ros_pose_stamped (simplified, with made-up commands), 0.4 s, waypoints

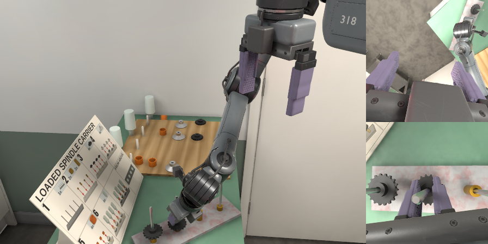R 426 -261 63, 7 -49 -87, -99 -15 0, 22. L 392 -2 538, 0 0 -100, 0 -100 0, 94. Base. Camera 757 310 738, -47 -74 -47, -84 54 -1
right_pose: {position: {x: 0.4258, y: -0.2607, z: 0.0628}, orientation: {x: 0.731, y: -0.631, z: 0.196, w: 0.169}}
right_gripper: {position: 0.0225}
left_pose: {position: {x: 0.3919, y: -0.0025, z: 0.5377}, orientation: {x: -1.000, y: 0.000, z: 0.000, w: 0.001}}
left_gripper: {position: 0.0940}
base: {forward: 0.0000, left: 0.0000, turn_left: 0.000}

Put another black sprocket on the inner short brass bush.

right_pose: {position: {x: 0.4258, y: -0.2607, z: 0.0548}, orientation: {x: 0.731, y: -0.631, z: 0.196, w: 0.169}}
right_gripper: {position: 0.0395}
left_pose: {position: {x: 0.3918, y: -0.0025, z: 0.5368}, orientation: {x: -1.000, y: 0.000, z: 0.000, w: 0.001}}
base: {forward: -0.0004, left: 0.0003, turn_left: 0.000}
